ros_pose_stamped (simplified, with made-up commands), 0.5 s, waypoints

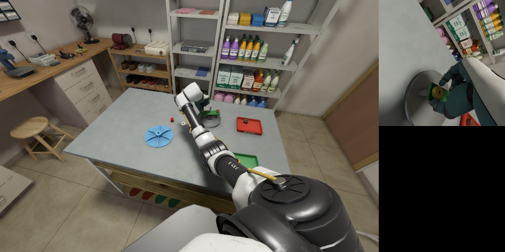R 568 -473 921, -21 -22 -95, 73 -68 -1, 17, tips 15 25 124, 15 69 126, 6 44 69, -10 40 62, -22 40 56. Base. Head -33 45. Camera 75 -48 1460, 57 -38 -73, -54 -84 2
pose: {position: {x: 0.5679, y: -0.4727, z: 0.9209}, orientation: {x: 0.905, y: 0.396, z: -0.145, w: 0.060}}
gripper: {position: 0.0170}
thumb: {thumb_x: 0.0146, thumb_y: 0.0246, thumb_z: 0.1241}
index: {index_x: 0.0152, index_y: 0.0692, index_z: 0.1255}
middle: {middle_x: 0.0061, middle_y: 0.0441, middle_z: 0.0695}
ring: {ring_x: -0.0101, ring_y: 0.0402, ring_z: 0.0615}
little: {little_x: -0.0216, little_y: 0.0397, little_z: 0.0564}
base: {forward: 0.0000, left: 0.0000, turn_left: 0.000}
head: {pan: -0.576, tilt: 0.784}

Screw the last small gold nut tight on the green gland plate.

pose: {position: {x: 0.5676, y: -0.4740, z: 0.9212}, orientation: {x: 0.798, y: 0.594, z: -0.077, w: 0.058}}
gripper: {position: 0.0160}
thumb: {thumb_x: 0.0147, thumb_y: 0.0259, thumb_z: 0.1240}
index: {index_x: 0.0144, index_y: 0.0689, index_z: 0.1248}
middle: {middle_x: 0.0062, middle_y: 0.0439, middle_z: 0.0730}
ring: {ring_x: -0.0101, ring_y: 0.0402, ring_z: 0.0656}
little: {little_x: -0.0214, little_y: 0.0394, little_z: 0.0592}
base: {forward: 0.0000, left: 0.0000, turn_left: 0.001}
head: {pan: -0.570, tilt: 0.781}
